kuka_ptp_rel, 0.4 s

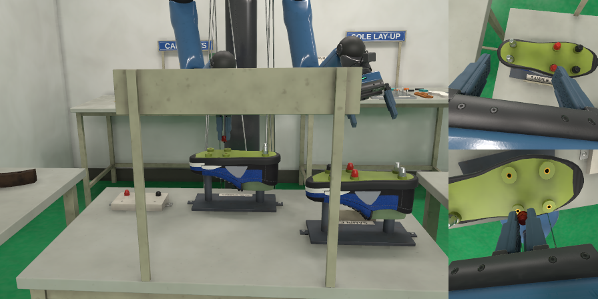R joints -27 19 93 0 -112 -155, 494 -7 996, 0 0 -100, 3 -100 0, 14. L joints 19 19 100 0 -79 160, 639 408 1085, 61 21 -77, 6 -97 -21, 94. Torso joints 800. Base. Camera 1803 151 1304, -96 -12 -26, -12 99 -2

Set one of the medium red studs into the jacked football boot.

R: PTP_REL {A1 -1.14, A2 0.10, A3 -0.07, A4 0.05, A5 0.15, A6 -10.97}
R: GRIP(8.9)
